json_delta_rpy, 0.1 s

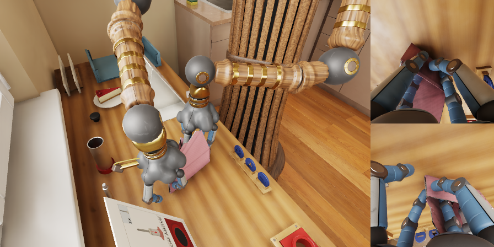R 757 -89 52, -17 4 -98, -98 13 17, 72, tips 0 -60 179, 12 -2 176, -1 32 190, -17 -1 180. L 592 -75 47, 8 -1 -100, -99 10 -8, 26, tips 0 4 175, 25 0 188, 0 -42 184, -31 3 189. Base. Camera 1064 135 646, -64 -34 -69, -44 90 -4

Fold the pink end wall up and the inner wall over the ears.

{"left": {"grip": 0.05}}
